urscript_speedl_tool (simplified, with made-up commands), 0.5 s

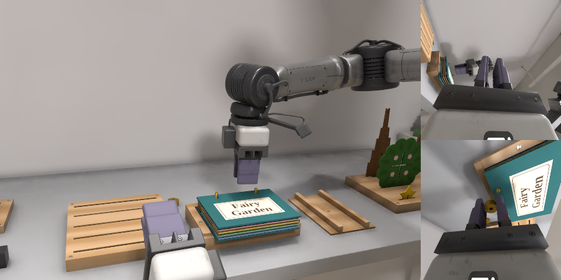R 78 260 660, 0 100 1, 13 1 -99, 22. L -50 207 378, -31 -42 85, 14 -91 -40, 13. Base. Camera 343, 1 28 96, 100 -4 0

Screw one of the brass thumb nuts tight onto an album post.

right: speedl(in_tool([-0.008, 0.033, 0.000, 0.01, 0.00, -0.23]), a=5)
right: rq_move(221)
left: speedl(in_tool([0.000, 0.000, 0.000, 0.00, 0.00, 0.00]), a=5)
left: rq_move(219)
set_base([0.000, 0.000, 0.000])
